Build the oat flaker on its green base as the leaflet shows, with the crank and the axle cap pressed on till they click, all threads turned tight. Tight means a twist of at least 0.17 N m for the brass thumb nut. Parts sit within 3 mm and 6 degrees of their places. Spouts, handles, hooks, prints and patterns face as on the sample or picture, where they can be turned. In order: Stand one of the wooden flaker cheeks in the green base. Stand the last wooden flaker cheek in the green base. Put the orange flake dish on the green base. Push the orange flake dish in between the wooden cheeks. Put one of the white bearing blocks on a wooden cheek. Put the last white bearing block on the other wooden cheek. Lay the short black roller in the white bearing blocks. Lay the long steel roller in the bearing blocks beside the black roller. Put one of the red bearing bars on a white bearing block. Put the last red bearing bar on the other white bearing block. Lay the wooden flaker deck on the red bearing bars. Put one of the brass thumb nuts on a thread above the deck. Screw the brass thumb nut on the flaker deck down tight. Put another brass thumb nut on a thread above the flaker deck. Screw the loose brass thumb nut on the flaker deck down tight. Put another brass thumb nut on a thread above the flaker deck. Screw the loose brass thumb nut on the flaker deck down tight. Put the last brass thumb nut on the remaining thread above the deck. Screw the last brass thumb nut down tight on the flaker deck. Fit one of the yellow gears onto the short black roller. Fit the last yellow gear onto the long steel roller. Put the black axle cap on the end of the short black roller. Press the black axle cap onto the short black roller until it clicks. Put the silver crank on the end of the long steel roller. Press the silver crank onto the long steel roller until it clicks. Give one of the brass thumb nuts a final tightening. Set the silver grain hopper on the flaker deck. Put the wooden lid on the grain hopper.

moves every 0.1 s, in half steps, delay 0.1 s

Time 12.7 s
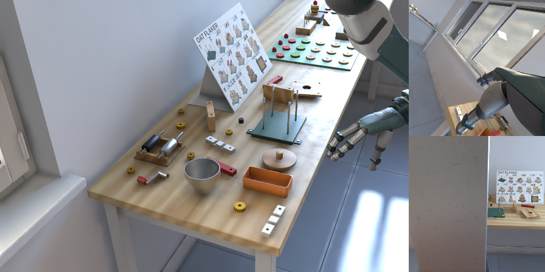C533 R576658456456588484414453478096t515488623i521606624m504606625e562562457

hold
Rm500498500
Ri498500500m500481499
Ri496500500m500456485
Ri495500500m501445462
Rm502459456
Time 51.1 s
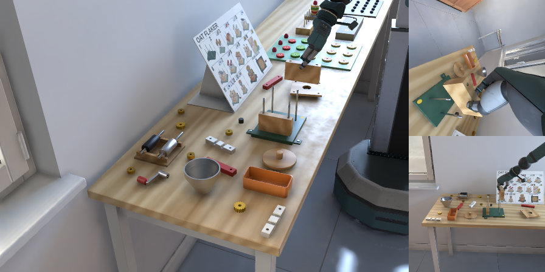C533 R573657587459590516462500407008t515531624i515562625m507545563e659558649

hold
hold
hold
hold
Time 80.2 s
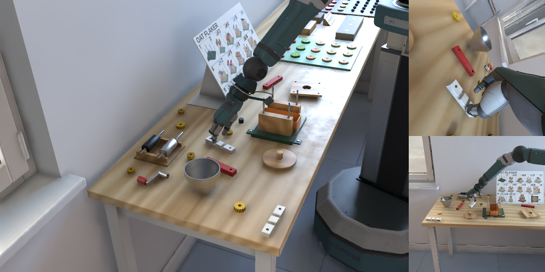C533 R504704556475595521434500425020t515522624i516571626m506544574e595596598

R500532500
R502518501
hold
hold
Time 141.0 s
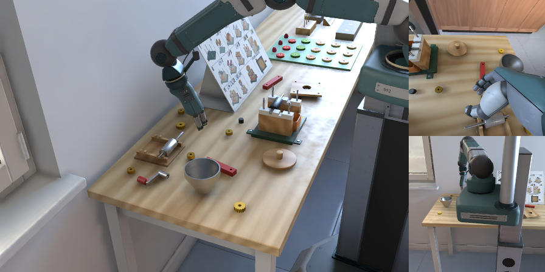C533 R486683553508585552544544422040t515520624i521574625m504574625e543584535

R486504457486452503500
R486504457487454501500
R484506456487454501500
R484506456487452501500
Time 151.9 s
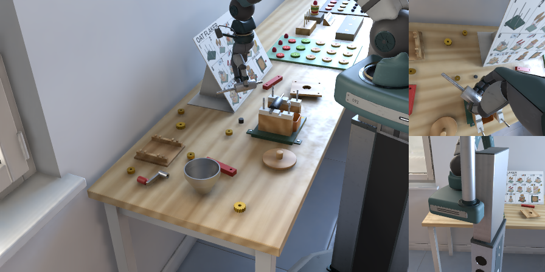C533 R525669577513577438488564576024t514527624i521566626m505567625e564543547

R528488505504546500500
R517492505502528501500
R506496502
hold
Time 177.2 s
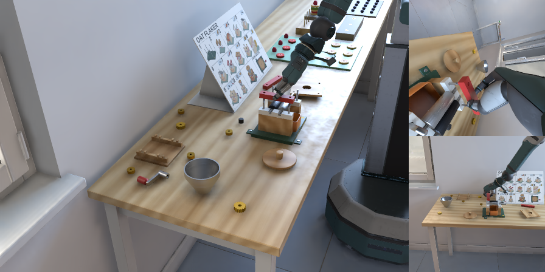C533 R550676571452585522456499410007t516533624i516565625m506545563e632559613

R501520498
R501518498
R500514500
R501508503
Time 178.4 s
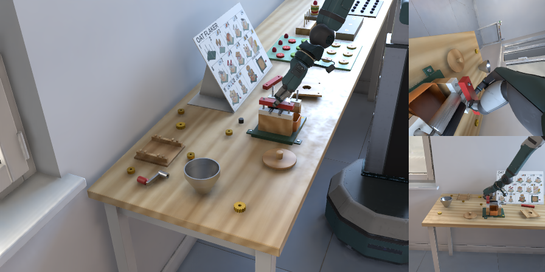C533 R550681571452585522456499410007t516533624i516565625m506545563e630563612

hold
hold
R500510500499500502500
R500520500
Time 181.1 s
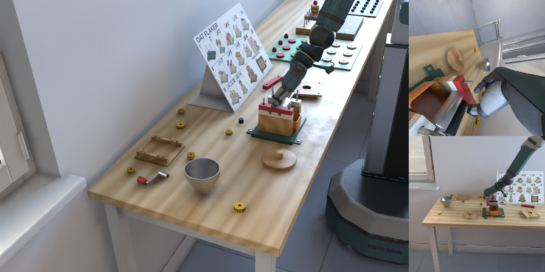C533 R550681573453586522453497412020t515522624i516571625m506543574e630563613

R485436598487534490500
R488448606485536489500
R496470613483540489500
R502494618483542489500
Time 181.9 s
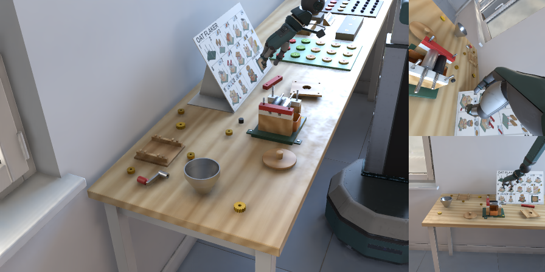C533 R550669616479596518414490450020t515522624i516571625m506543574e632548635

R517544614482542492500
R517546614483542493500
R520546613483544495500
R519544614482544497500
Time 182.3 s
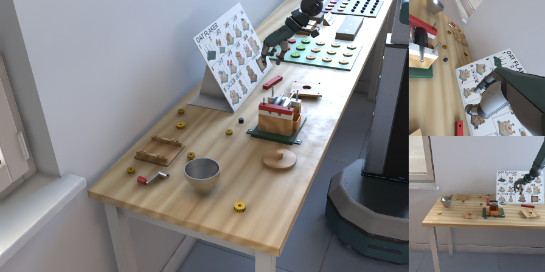C533 R554679639489599510402491481020t515522624i516571625m506543574e628551646

R525544615482544497500
R529542610482546497500
R535538608482546497500
R538536605481544499500
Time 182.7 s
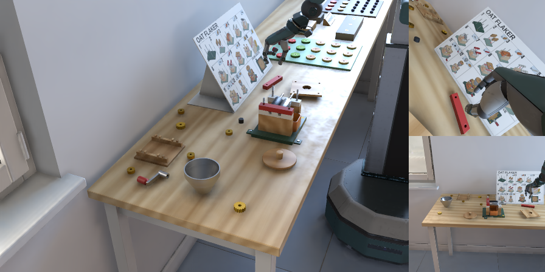C533 R559689662493600498402493516020t515522624i516571625m506543574e625556658

R542534600483544499500
R544530592485542500500
R536522574487532501500
R528516551491522501500
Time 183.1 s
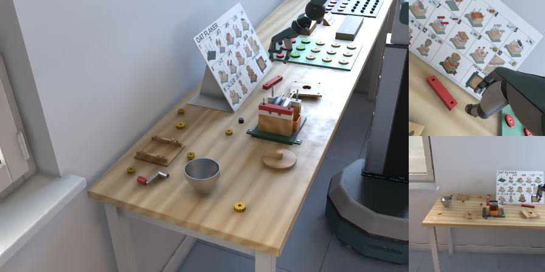C533 R568696682491599487412498548020t515522624i516571625m506543574e625561671

R514508528496512500500
hold
hold
hold
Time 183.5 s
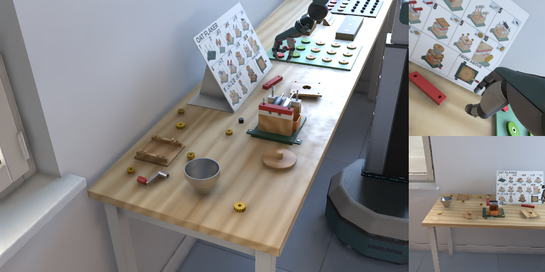C533 R571698689489598484418500557020t515522624i516571625m506543574e625562675

B501500500
R502500501 B508500497
B522500493
R499500497 B538500488
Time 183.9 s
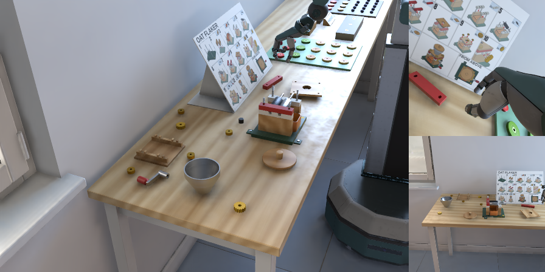C533 R571698688489598484418500558020t515522624i516571625m506543574e625562674

B550499485
B556499483
B556499484
B552499485
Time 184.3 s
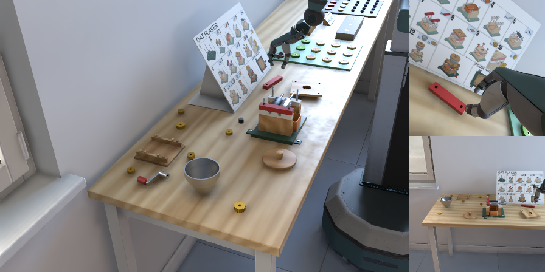C533 R564698673488598485421500561020t515522624i516571625m506543574e618562659

B543499487
B530500491
B514500497
hold
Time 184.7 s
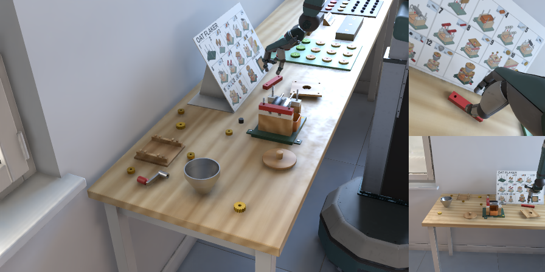C533 R558698662488598485423500564020t515522624i516571625m506543574e611562645

hold
hold
hold
hold
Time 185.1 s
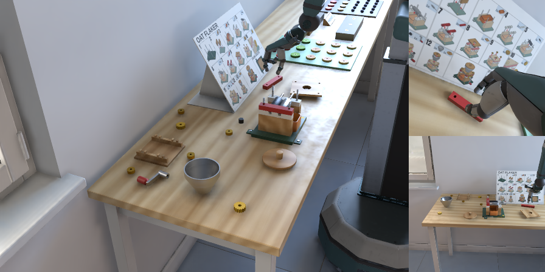C533 R558698663488598485423500564020t515522624i516571625m506543574e611562645

hold
hold
hold
R504516502500500500500
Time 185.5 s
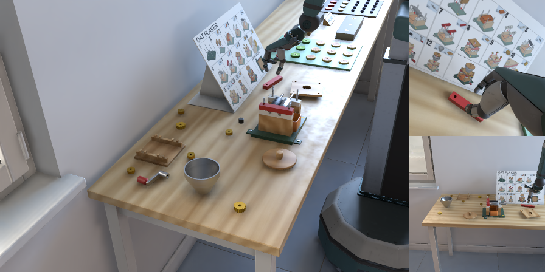C533 R558698663488598485423500564020t515522624i516571625m506543574e611562644

R507534505
R505542504
R501540503
R502532501
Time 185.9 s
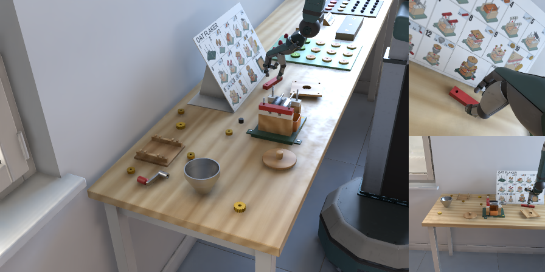C533 R559705663488598485423500564020t515522624i516571625m506543574e609567646

R502522501500500500500
R500512500
hold
hold
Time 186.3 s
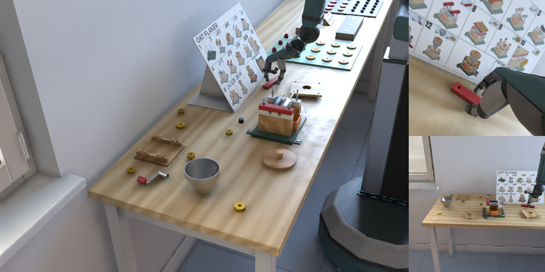C533 R559709663488598485423500564020t515522624i516571625m506543574e607572647

hold
Rt500505500i499496500
hold
Rt500505500i500496500
Rt500504500i500495500
Rt500504500i500495500
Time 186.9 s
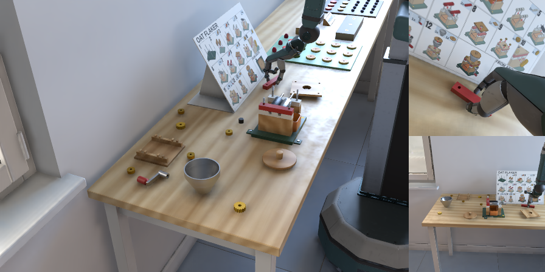C533 R559709663488598485423500564013t515527624i515568625m506543574e607572647

Rt500504500i500495500
Rt500504500i500497500
Rt500503499i501496499
Rt500507498i501492498m500500498
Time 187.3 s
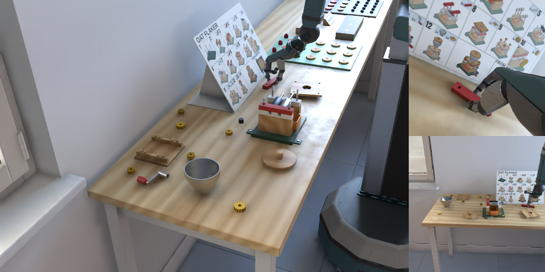C533 R559709663488598485423500564009t515530625i515564626m506543574e607572647

Rt501510496i502488496m500500497
Rm500500497
Rt501512497i502488497m500500497
Rm500500497
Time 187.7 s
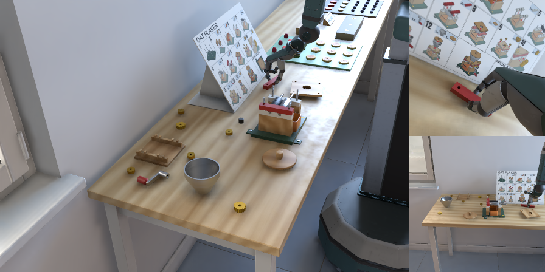C533 R559709663488598485423500564008t515530624i516562625m507543571e607572647

Rm500500497
hold
R500500500505494498500m500500497
R498500499512480492500
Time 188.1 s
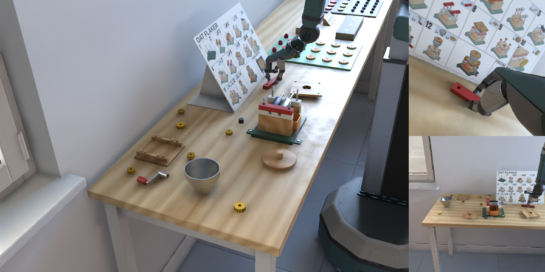C533 R559709663488598486423500564007t515531624i516563626m507543568e607572647

R497498497518470488500m500500497
R496498494521464487500
R495500496523464488500m500501498
R497500497524464490500
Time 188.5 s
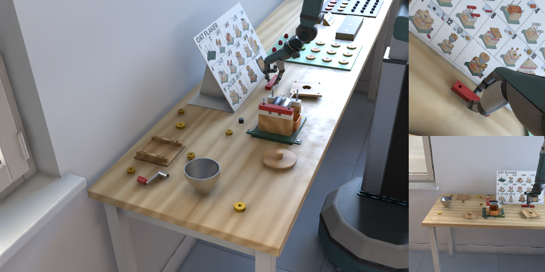C533 R559709663499600498410500545007t515531624i516563626m507543565e607571646

R500500496524464490500
R500500494525464493500m500501499
R500500494526464496500
R500500494526466496500
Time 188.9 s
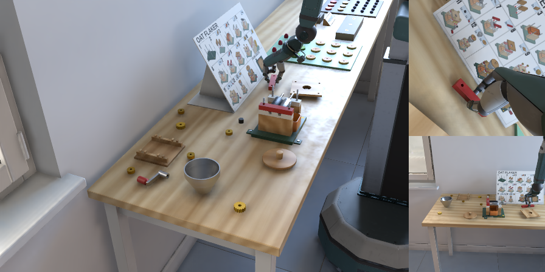C533 R559709663503599517402499519008t515531624i516563626m507545563e606571644

R500500496525466498500
R502502494529466499500
R502502494530468502500
R502502494529470504500
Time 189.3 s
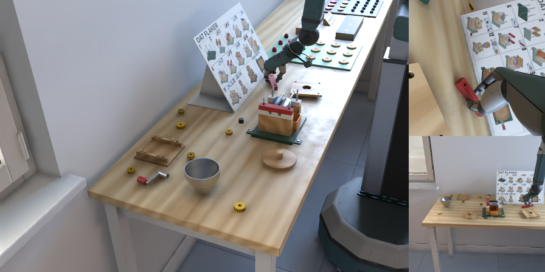C533 R559709663496592539400500490008t515531624i516563626m507545563e605572642

R504504495529472504500
R504504495528474505500
R503502497522482505500
R503500499510492502500
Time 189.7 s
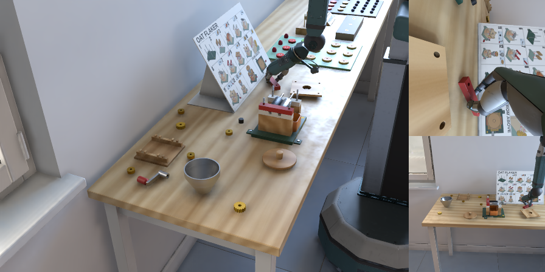C533 R559709662485583554404500473008t515531624i516563626m507545563e603575641

hold
hold
Rt502511497
R497486497
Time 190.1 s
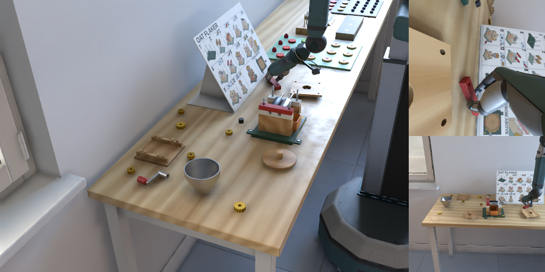C533 R559709662484582555404500471008t515531624i516563626m507545563e603576641

R493460491500498500500
R479444472500492500500
R456442445500486500500
R442446421498482499500
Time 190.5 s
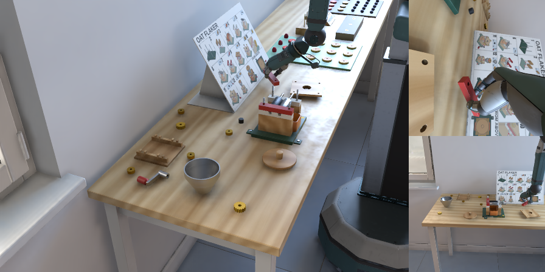C533 R556700658482582554405500468008t516531624i516563626m507545563e605569638

R440450410496480498500
R448452402496480498500
R457454397496480500500
R461456392496480500500
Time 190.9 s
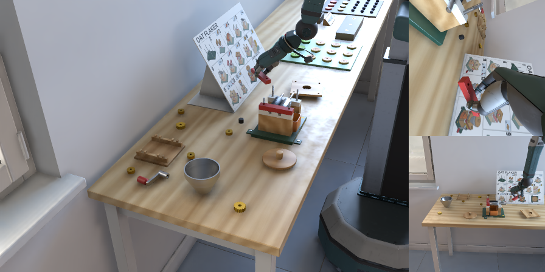C533 R544690639475583550411500454008t516531624i516563626m507545563e606560626

R464458389498480499500
R467460388498478499500
R469462387496480498500
R471462388496480498500
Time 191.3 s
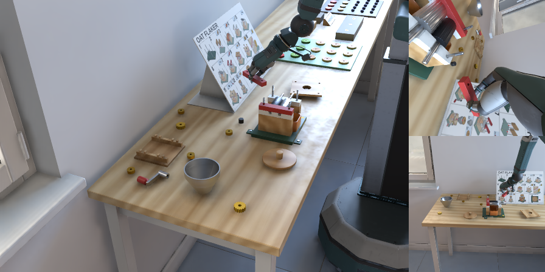C533 R536681615468584544419500441008t516531624i516563626m507545563e609554614

R471462388498480499500
R472460386498480499500
R475462385497482497500
R475462385497484497500
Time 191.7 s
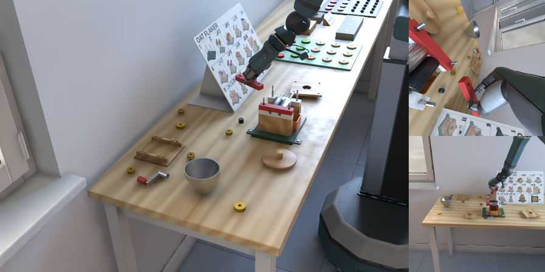C533 R529673592463585538428500430008t516531624i516563626m507545563e612551603

R476464383496484498500
R480470383498482499500
R485478381498482499500
R492488379498482499500
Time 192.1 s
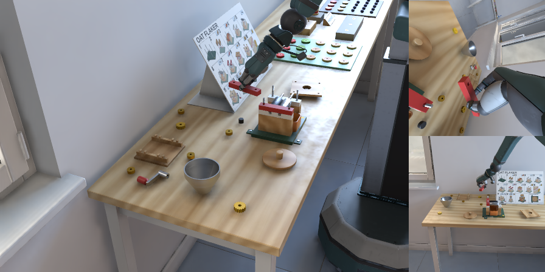C533 R524666567460586532438500422008t516531624i516563626m507545563e614551594

R498496377499484497500
R503504380497484497500
R510510383498484499500
R513514397498486499500
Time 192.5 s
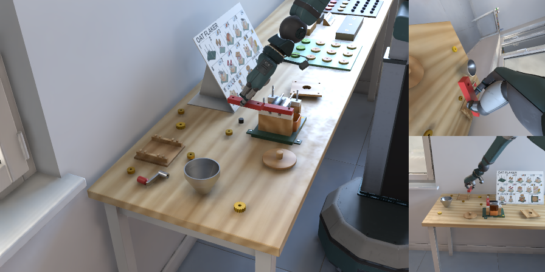C533 R524666539458587525449501414008t516531624i516563626m507545563e614557581

R511512422498490499500
R509508454498494499500
R504502480
hold
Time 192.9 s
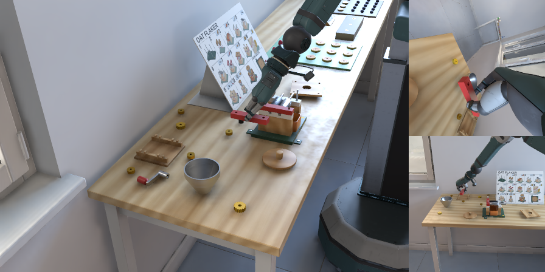C533 R525668528458588523454500411008t516531624i516563626m507545563e614561576

hold
hold
B497500500
B490500501
B479500502
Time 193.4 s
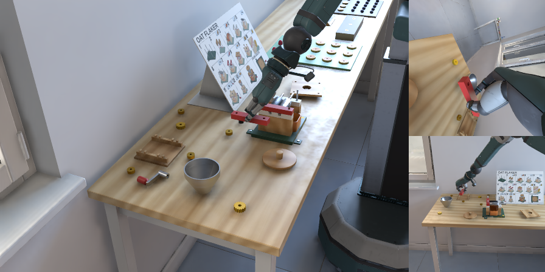C533 R525668528458588522454500411008t516531624i516563626m507545563e615561576

B467500503
B457500503
B449500504
B442500505
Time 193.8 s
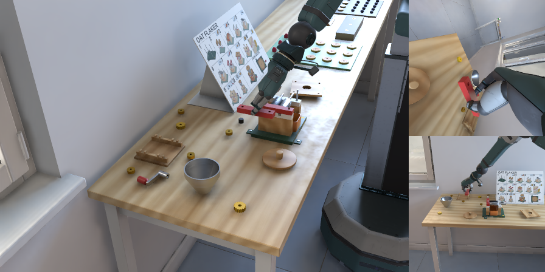C533 R531668539458588522454500411008t516531624i516563626m507545563e620561587

B438500506
B434499505
B433499505
B433500504
